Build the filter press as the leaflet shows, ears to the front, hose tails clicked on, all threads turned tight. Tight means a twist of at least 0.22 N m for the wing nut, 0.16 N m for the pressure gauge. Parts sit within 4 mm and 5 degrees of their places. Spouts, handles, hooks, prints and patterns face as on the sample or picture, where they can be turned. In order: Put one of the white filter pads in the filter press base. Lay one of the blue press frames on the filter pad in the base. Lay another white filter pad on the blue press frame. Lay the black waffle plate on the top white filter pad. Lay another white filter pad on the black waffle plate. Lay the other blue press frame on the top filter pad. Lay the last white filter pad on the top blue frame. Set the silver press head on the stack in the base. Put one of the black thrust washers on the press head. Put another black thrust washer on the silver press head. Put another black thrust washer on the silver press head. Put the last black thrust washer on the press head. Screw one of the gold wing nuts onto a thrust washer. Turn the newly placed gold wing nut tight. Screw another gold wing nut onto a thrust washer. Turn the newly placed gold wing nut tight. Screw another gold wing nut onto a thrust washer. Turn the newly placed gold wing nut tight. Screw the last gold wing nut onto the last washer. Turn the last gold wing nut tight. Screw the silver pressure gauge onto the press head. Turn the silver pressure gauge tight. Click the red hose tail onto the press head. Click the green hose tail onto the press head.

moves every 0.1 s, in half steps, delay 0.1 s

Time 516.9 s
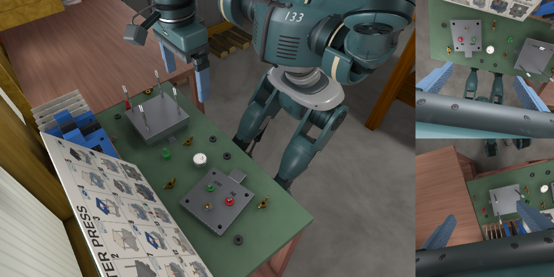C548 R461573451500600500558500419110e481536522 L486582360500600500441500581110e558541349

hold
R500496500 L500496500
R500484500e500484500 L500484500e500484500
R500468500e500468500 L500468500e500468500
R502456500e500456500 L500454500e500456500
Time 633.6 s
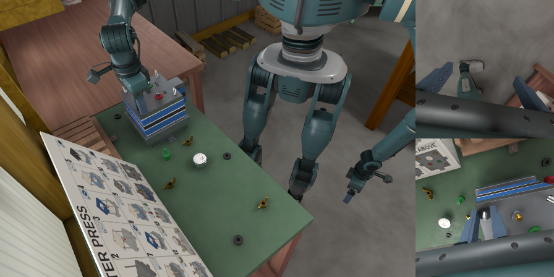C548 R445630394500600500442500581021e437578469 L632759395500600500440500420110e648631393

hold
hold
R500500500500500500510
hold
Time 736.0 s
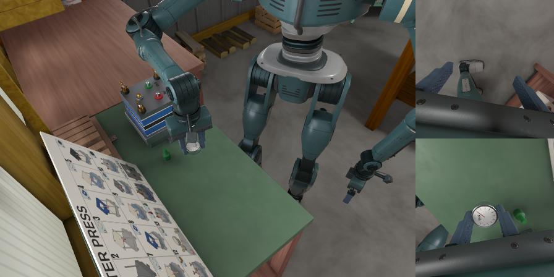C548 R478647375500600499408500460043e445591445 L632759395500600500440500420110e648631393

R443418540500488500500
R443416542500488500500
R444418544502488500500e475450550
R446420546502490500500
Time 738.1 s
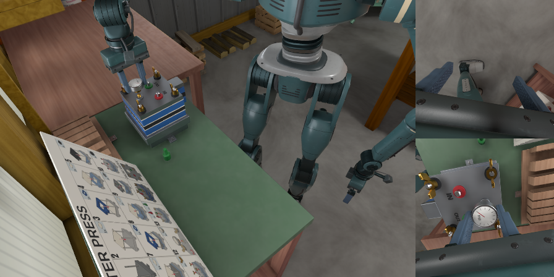C548 R441621409500600500422500438043e438572484 L632759395500600500440500420110e648631393

R502510498
R500510498
R500510498
R500510500
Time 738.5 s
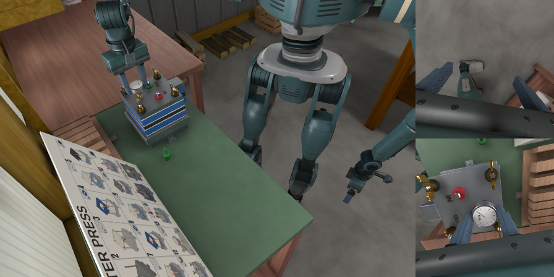C548 R441623409500600500422500438043e438573483 L632759395500600500440500420110e648631393

R500510500
R500510500498500500500
R500510500
R500508502
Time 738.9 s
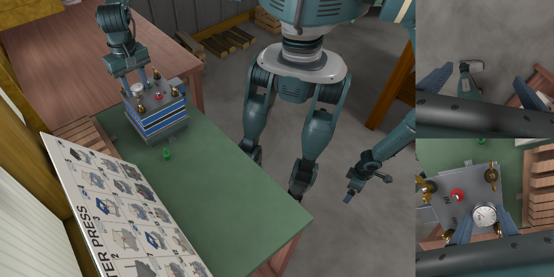C548 R441625409500600500422500438043e438573484 L632759395500600500440500420110e648631393

R500500500
hold
hold
hold
hold
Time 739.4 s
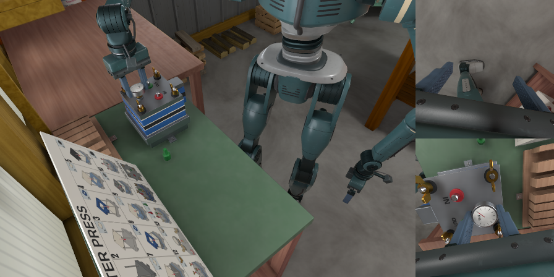C548 R441625409500600500422500438043e438573484 L632759395500600500440500420110e648631393

hold
R502500500500514502500
R502500500500530502500
R502500500500552500500
R502500500500570500500
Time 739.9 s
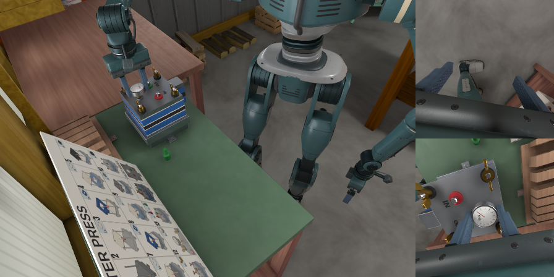C548 R441625409500600500411500455043e438573484 L632759395500600500440500420110e648631393

R500500500500578500500
R500500500500578500500
R500500500500578500500
R500500500500574500510
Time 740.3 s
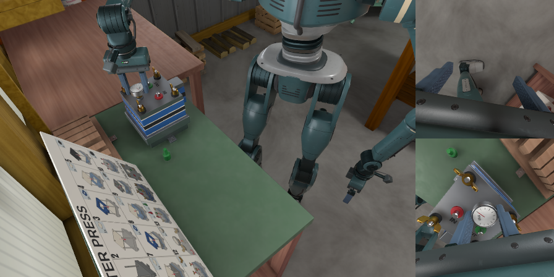C548 R441625409499600500400499510043e438574483 L632759395500600500440500420110e648631393

R500500500500550500504
hold
hold
hold
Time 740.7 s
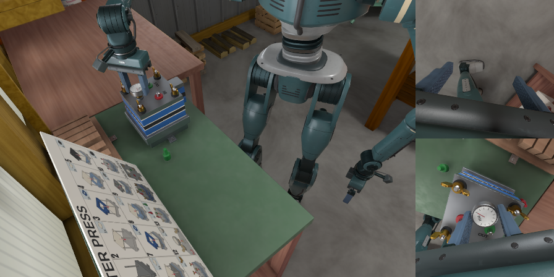C548 R441625409499600500405499531047e438574483 L632759395500600500440500420110e648631393

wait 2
R496500501
R492498499
R490498485
R488498469
R494500473
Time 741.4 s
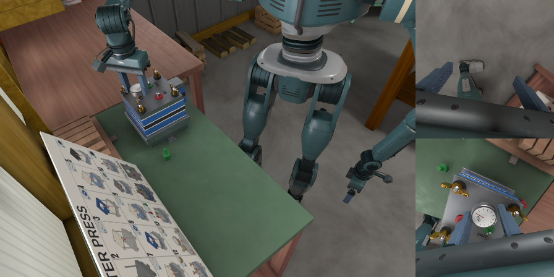C548 R440625407500600500405500531047e438575481 L632759395500600500440500420110e648631393

R507500491
R520500529
R522500557
R513500551
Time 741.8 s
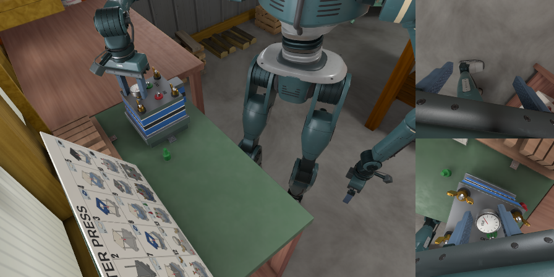C548 R441625408499600500405499531047e438574485 L632759395500600501440500420110e648631393

R497500519
R482500472
R478502443
R489500449
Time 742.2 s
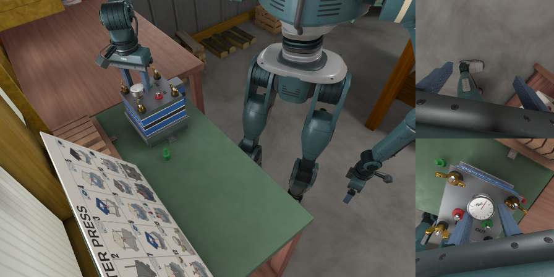C548 R440625409500600500405500531047e438575482 L632759395500600500440500420110e648631393

R503500481
R518500528
R523500559
R513500551
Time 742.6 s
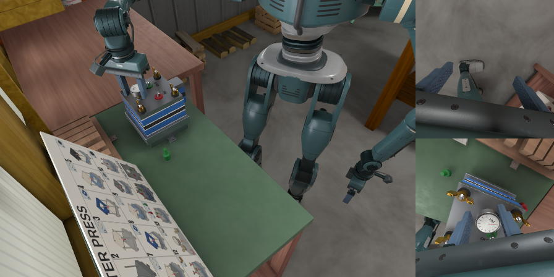C548 R441625408499600500405499531047e438574485 L632759395500600500440500420110e648631393

R497500519
R482500470
R477502441e492516441
R489500449
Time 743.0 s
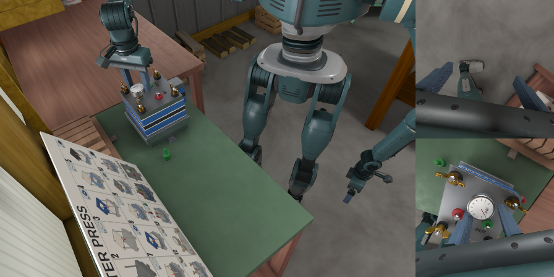C548 R440625409500600500405500531047e438575482 L632759395500600500440500420110e648631393

R503500481
R518500528
R523500559
R513500551
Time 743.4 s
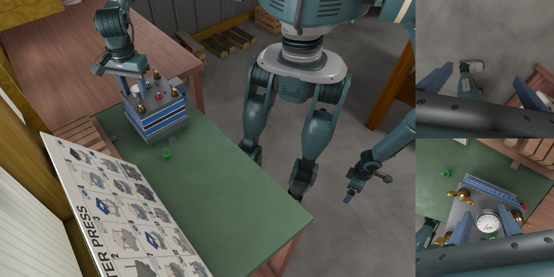C548 R441625408499600500405499531047e438573485 L632759395500600500440500420110e648631393

R497500521
R482500472
R478502443
R487500449
